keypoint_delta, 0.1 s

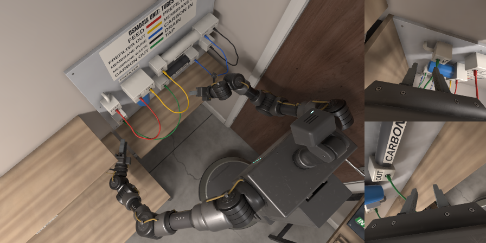R 77 1285 579, -59 76 27, 81 55 21, 39. L -297 1318 311, 3 5 100, -4 -100 5, 39. Base. Camera 2321, 1 95 31, 100 -1 0

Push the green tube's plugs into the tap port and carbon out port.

done
